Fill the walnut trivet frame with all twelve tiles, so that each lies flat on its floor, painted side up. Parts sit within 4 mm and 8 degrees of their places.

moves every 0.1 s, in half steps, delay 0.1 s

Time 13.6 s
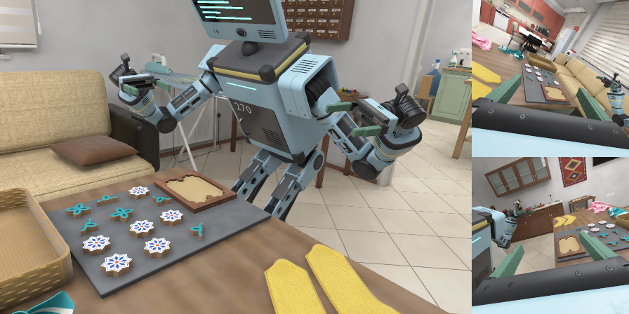C521 R435548526570507429428506430110e425596615 L569547456406506467467474591110e626601525

hold
R500494500e490486512 L500494500e503492503
R500478500e480462527 L500480500e508476507
R499464502e476444533 L501466502e512462508
R499466502e481442530 L500464500e512458508
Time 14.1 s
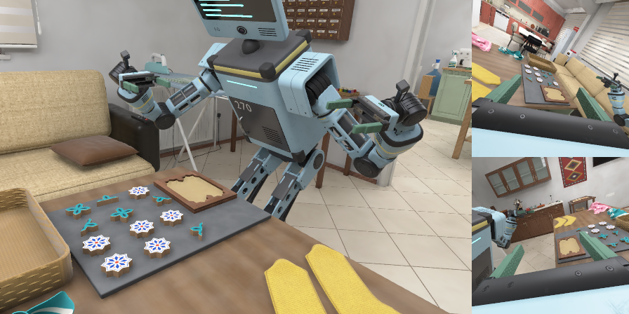C521 R436543526570507429428505430110e421589619 L569543456406506467467474591110e628596525

R500478500e486456525 L500474500e509468505
Re489474518 L499490498e507484506
hold
L500500500
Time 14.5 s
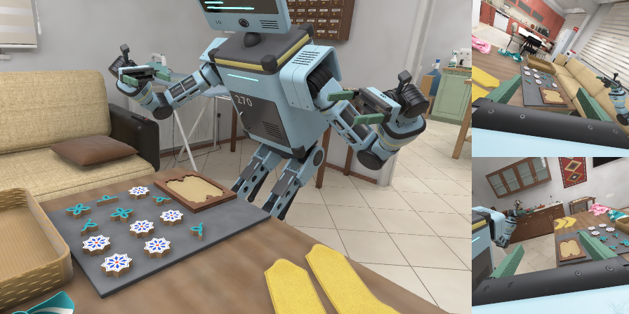C521 R435540526570507429428506430110e419583623 L569540455406506467467474591110e630592526

hold
hold
L500500500
B502504500
B504511500
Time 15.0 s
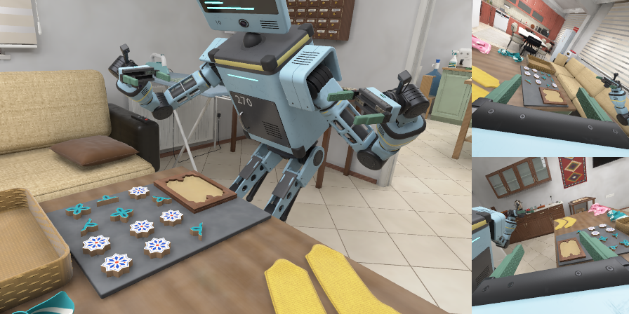C521 R436540526570507429428506430110e419583623 L569539455406506467467474591110e630592526

B506519500
R502500494 B508525500
B510530500
B511532500
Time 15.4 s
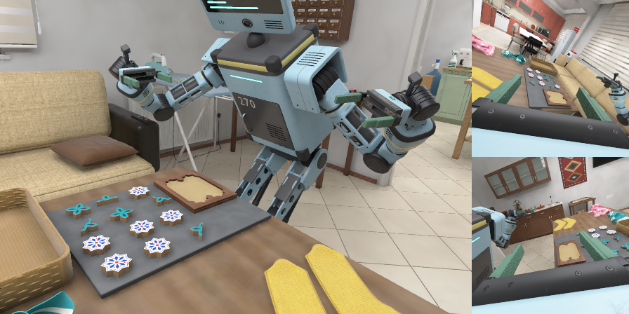C521 R440540516570507429428506430110e424583613 L573540445406506467467474591110e634592516

B511533500
B511531500
B510528500
B508523500
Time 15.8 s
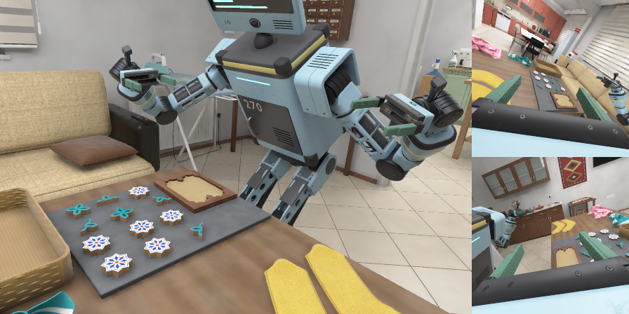C521 R445540502570507429428506430110e429583599 L578540431406506467467474591110e639592502

B505517500
B503510500
R499500504
hold
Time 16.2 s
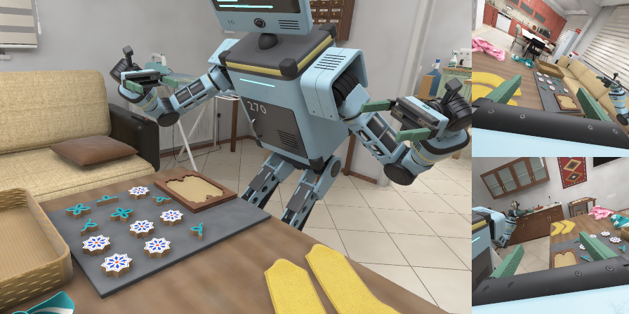C521 R447540497570507429428506430110e431583594 L581540426406506468467474591110e641592497

hold
hold
hold
L488506499501500498500
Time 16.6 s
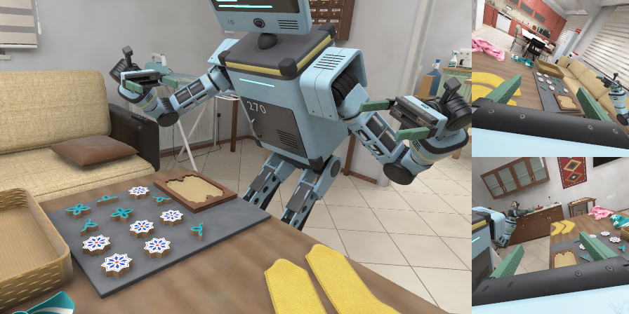C521 R447540497570507429428506430110e431583594 L580540427406506467467474591110e641592497

L471510500500502494495
L446520499500502485500
L424528497501502482495
L409534497502504478500
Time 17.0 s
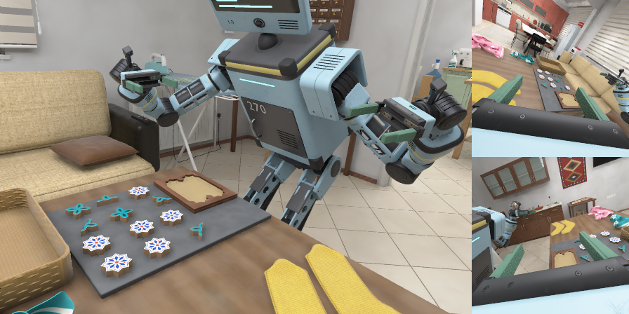C521 R447540497570507429428506430110e431583594 L569544426406515469466477591100e643589494

L405536497503504476496
L403538497501504475500
L404538495501504475495
L404536495501504475500
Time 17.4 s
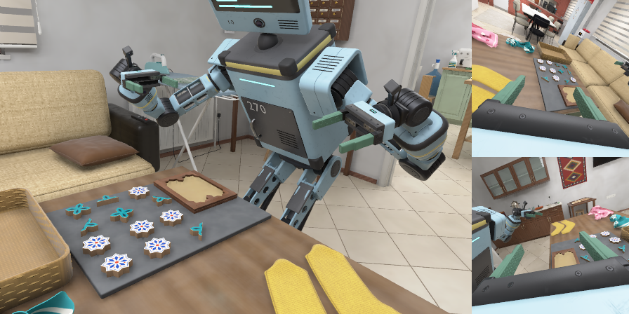C521 R447540497570507429428506430110e431583594 L551551426409530472465481592091e646582485

L403536497500502477495
L403536497500502477500
L403536497501504475496
L406534496501504475500
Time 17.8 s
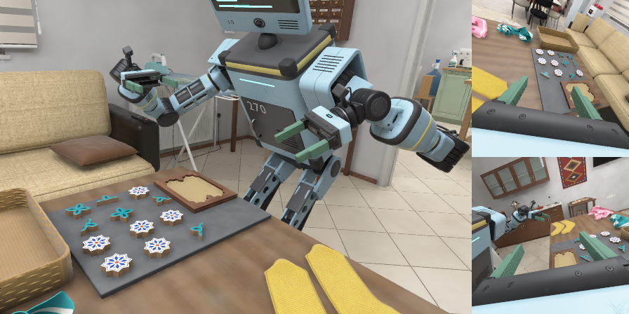C521 R447540497570507429428506430110e431583594 L529559425415546475465487593082e645566463

L407532496502504478495
L416528496502502480500
L427526493499502481500
L429526492499502481496
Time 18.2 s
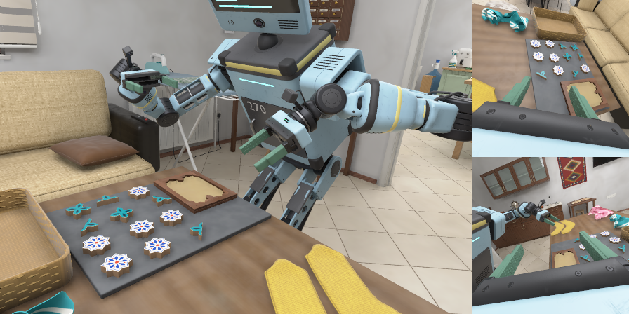C521 R447540497570507429428506430110e431583594 L510566425424561478466491594077e632539440

L418530495502502480500e378378452
L405534497502504478495e353396462
L403534497500504477500e351420476
L409532497500504477497e357442490
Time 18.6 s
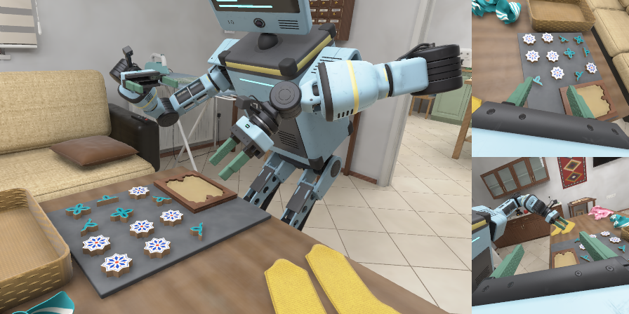C521 R447540497570507429428506430110e431583594 L492574424434572480467496594068e606513430

L428528498502504480500
L442526498500502485500
L451532498
L457536498501500498500
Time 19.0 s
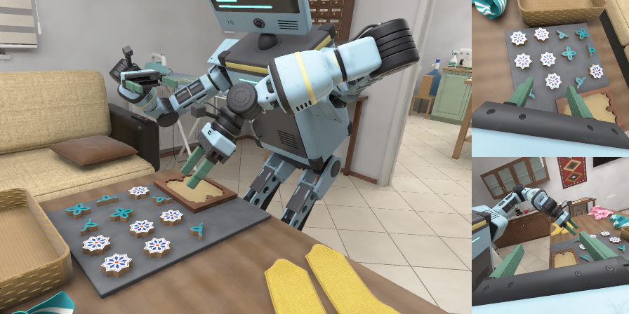C521 R447540497570507429428506430110e431583594 L476580423444581482469500595065e579504429

L467532499e465528492
L479522500e484534489
L492512498
hold
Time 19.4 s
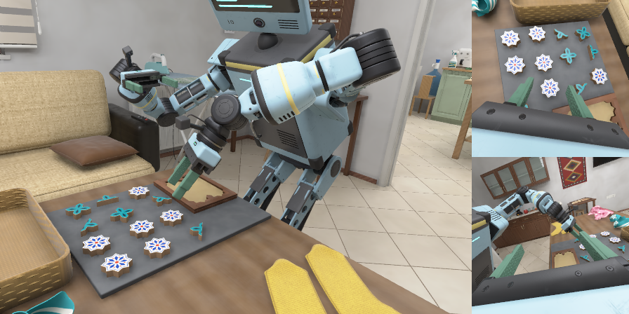C521 R447540497570507429428506430110e431582594 L470587423444581482469499595065e570509428

hold
hold
hold
L498510501
L495524503
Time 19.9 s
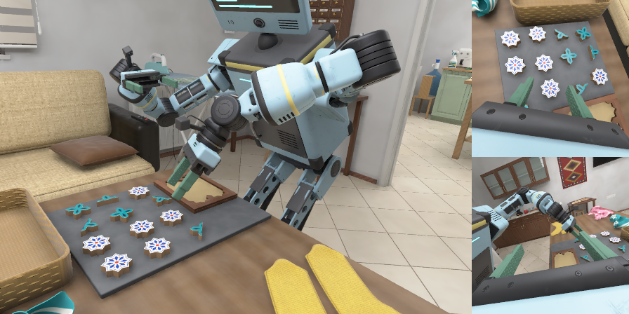C521 R447540497570507429428506430110e431583594 L470587423444581482469500595065e570510427

L493544504
L488556505500502500500e479542492
L488556507e486550490
L493548504e485542494
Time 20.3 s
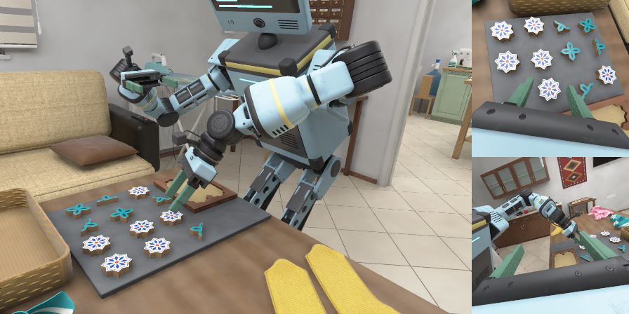C521 R447540497570507429428506430110e431583594 L468597424444581483470499595065e567515426

L495536503e488528497
L498524501
L500512500
hold
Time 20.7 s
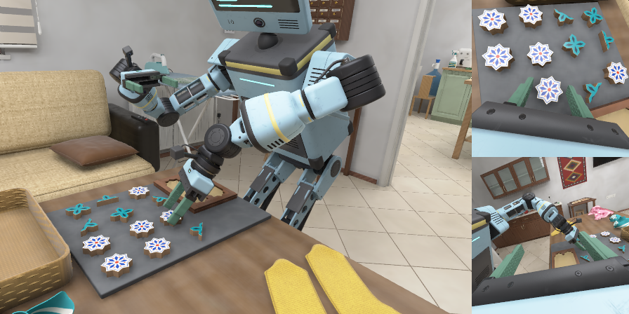C521 R447540497570507429428506430110e431582594 L467604425444581483470499595065e565521425

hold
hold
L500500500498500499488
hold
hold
